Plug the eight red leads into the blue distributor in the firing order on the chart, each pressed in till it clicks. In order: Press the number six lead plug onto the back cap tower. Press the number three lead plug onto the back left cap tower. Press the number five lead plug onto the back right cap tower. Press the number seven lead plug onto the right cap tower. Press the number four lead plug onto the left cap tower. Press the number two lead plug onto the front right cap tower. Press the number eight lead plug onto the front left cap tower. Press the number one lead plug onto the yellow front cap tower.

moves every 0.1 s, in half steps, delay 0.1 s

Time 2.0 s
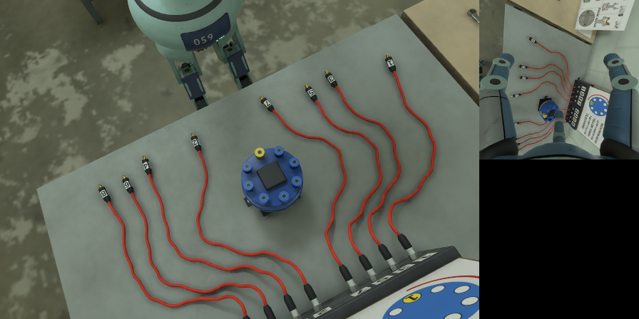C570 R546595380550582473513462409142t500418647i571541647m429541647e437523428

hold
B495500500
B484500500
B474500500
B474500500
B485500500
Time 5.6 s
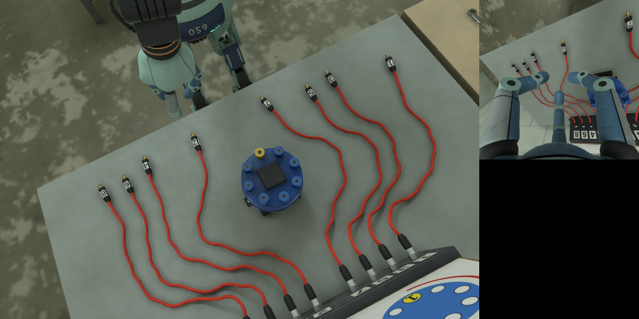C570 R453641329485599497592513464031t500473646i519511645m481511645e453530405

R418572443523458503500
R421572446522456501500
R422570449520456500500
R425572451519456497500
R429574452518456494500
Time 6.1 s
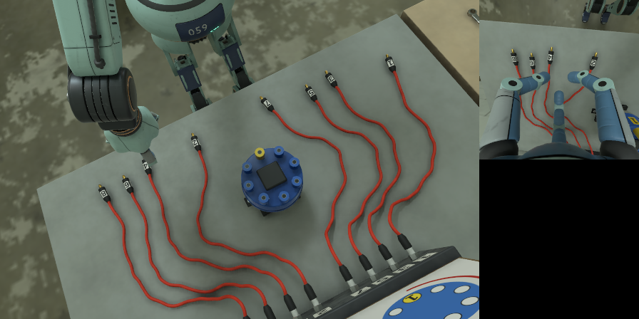C570 R431660314482598512598518507033t500475646i521512647m479512647e448546378

R433574454516456494500
R439574459514456493500
R451568468512460492500
R463558475509466493500
R475550483506478496500
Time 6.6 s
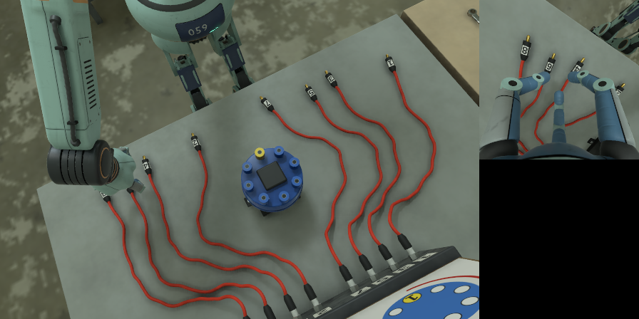C570 R415679304483596520589506546034t500475646i521512647m479512647e438567361

R485540489503490499500
R493522495502496501500
R498508499500498500500
hold
hold
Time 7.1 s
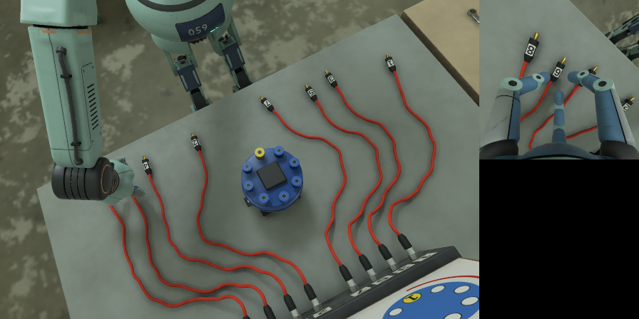C570 R412686301482596521585504553034t500475646i521512647m479512647e436575357

Rt500491500i492496500m508496500
hold
Ri491495500m509495500
hold
hold
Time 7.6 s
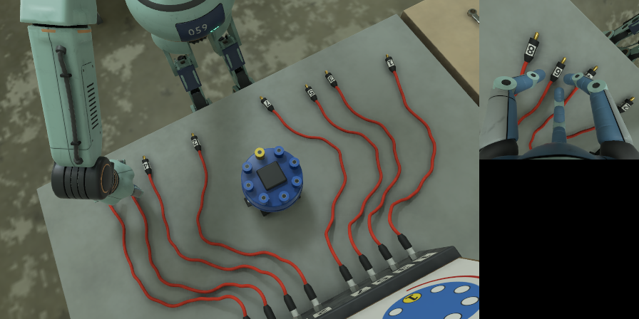C570 R412686301482596521585504553028t500466647i514508647m486508647e436575357

hold
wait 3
R502502501
R501506503
R500510504500502500500
R499510506
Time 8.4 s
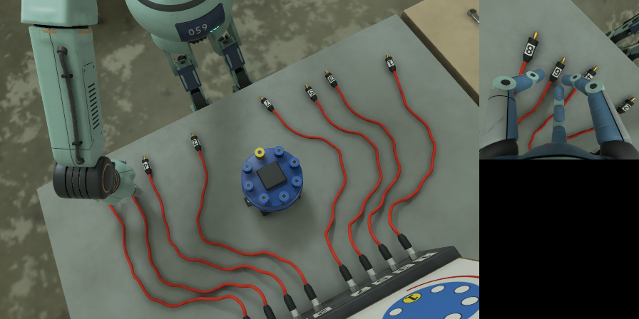C570 R412687302482596521585504553025t500466646i512507647m488507647e436575357

R500510504
R500510504
R501510503502502501500
R501510503
R500510500500500500500
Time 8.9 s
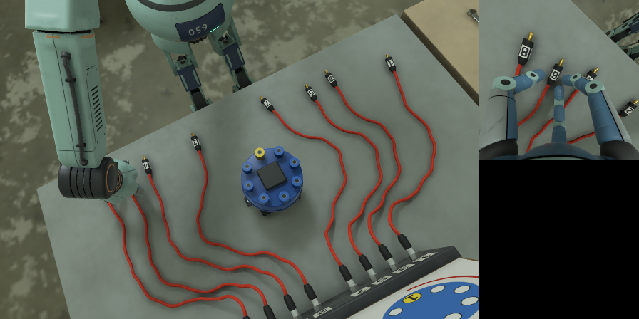C570 R412689303482596522585504552025t500466646i512507647m488507647e436576356

R500510500
R500510500
R500510500
R500508500
R500508500
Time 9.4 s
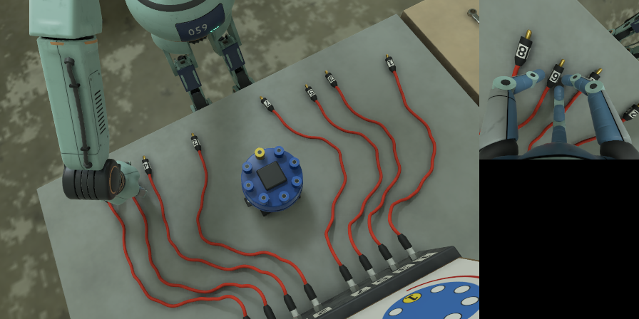C570 R412692303482596522585504552025t500466646i512507647m488507647e436578355

R500508500
R500506500
R500504500
R500504500
R500506500
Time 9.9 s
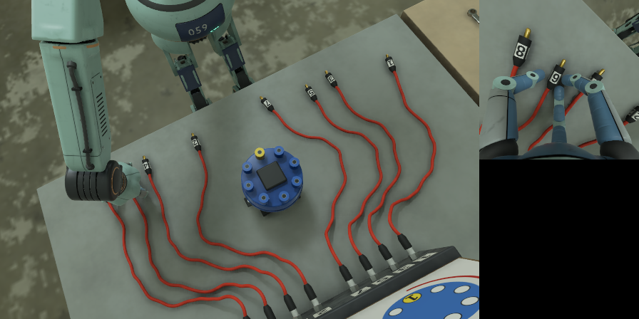C570 R412694303482596522585504552025t500466646i512507647m488507647e436579355

R499506502m499500499
R500498500
R500498500m496501501
Rm498501501
Rm500500501
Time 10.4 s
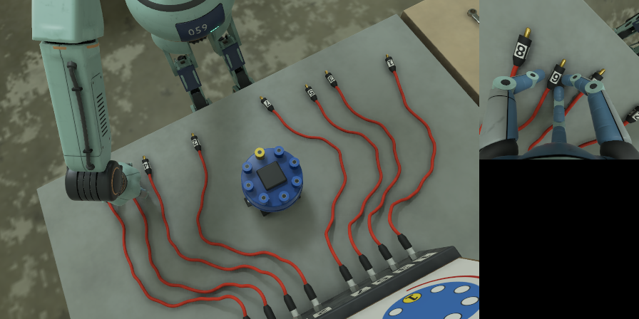C570 R412694303482596522585504552025t500466646i512507647m487507646e436579355

hold
Rm502501501
hold
R499498502
Rm500501500
hold
Rm499500499
hold
Rm499499500
Rt500513501i499499500m501498500
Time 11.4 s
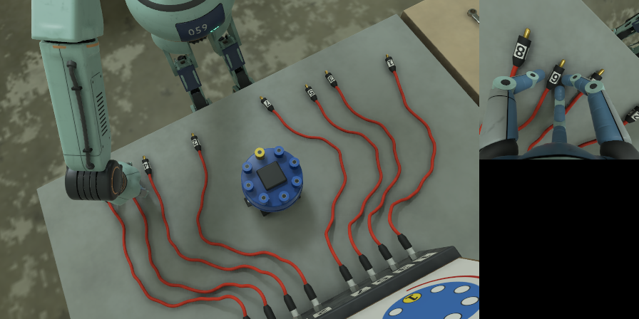C570 R412694303482596522585504552024t500466646i512507647m489507646e436579355

Rt500508503
Rt500509503
Rt500512500
Rt500512500
Rt500513499
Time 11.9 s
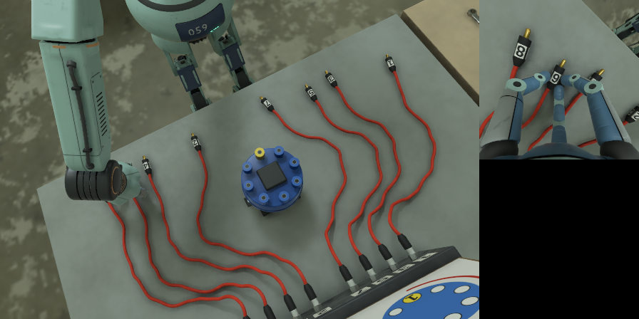C570 R412693303482596522585504552016t500477650i511506647m490506646e436579355

Rt500516497i499499499
Rt500521493i498497499m500497500
Rt500526487i498494497m500495499
Rt500528484i497490496m501491498
Rt500528483i497485494m501486496
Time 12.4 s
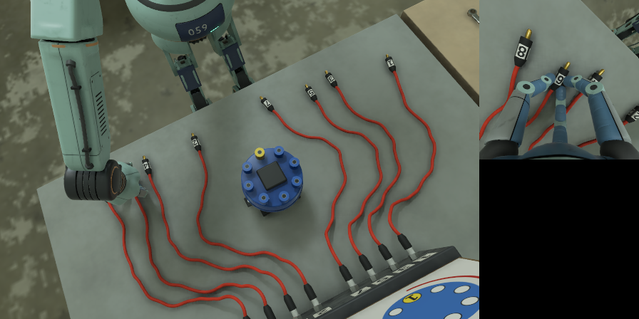C570 R412693303482596522585504552014t500485650i511511648m489511648e436579355

hold
hold
R506484502493498501500
R513462501485498504500
R524442499475494507500
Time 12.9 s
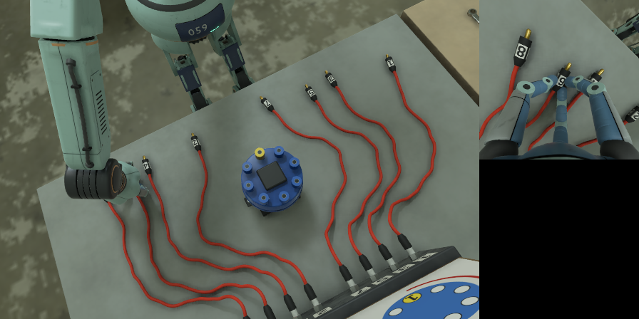C570 R413692303482596520585506552014t500488648i511513648m489513648e436576356

R537436501469492506500
R554432501462488503500
R565432500456486501500
R572436498456486496500
R573442497456486490500
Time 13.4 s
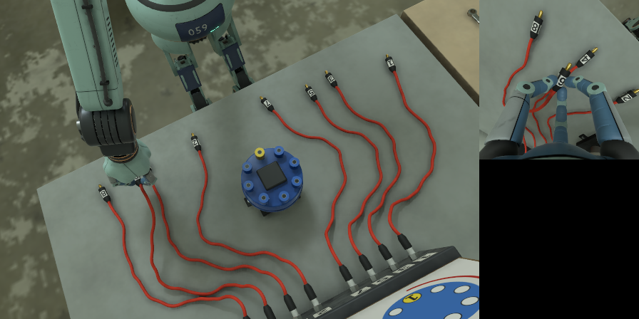C570 R425675302478596486580526554014t500489648i511513647m489513648e445553371

R576446496457484484500
R580450495459484480500
R580454495462484477500
R583458494464484473500
R586462493466482468500
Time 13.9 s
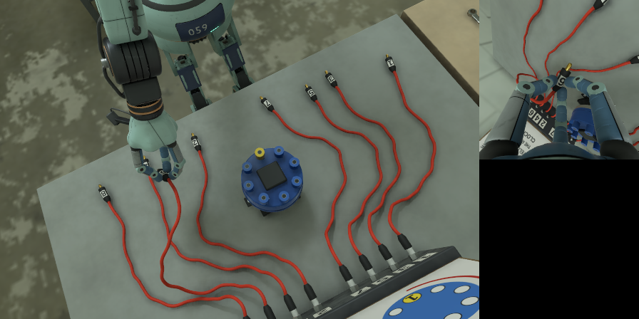C570 R446660300497585447577536553014t500489648i511513647m488513648e450539387

R588466492469482465500t500508496i499489499m502489498
R587470490475482463500t500513493i498484497m504483495
R586472487475480461500t500517489i496483496m507481493
R585474484478478460500t500524485i494482495m509481491
R586478482481478459500t500527483i493482493m509481491
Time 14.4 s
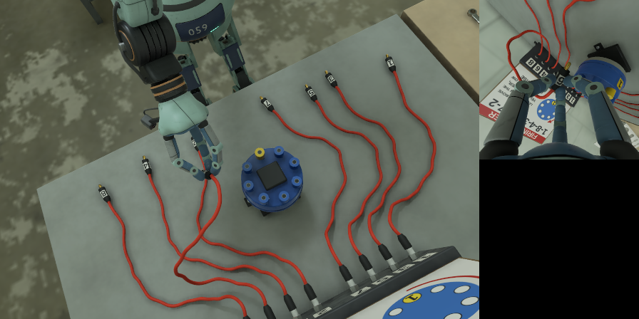C570 R472649298532563429578525558013t500486649i511510648m488509648e452538390

R587482479485476459500t500526484i492481492m509481491
R586488478487474460500
R577496478489476465500
R566502478491480470500
R552504481492484477500
